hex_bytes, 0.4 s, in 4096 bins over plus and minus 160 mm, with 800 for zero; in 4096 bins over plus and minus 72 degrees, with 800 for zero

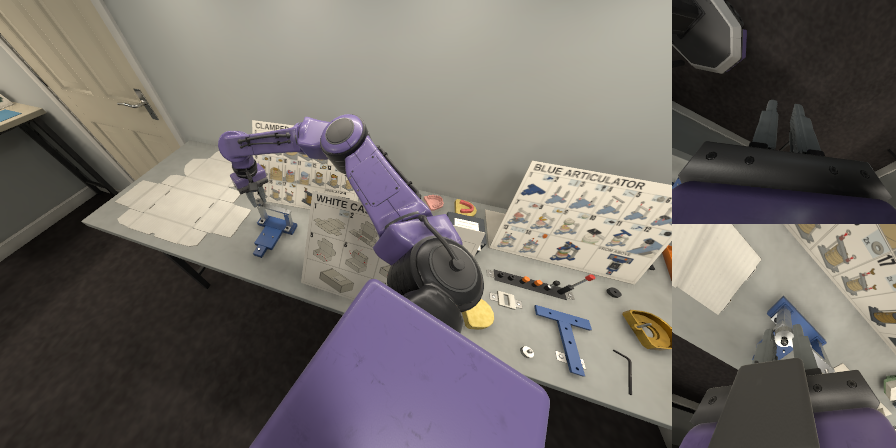R -268 556 540, 0 100 0, 79 0 61, 25. L -520 462 -183, 0 100 0, -99 0 -16, 20. Base. Head -53 52. Camera 674, 0 79 62, 100 0 0

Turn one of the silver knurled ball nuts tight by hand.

8007FF8007FB804D42FEC800800800800800800C8C800800800800800
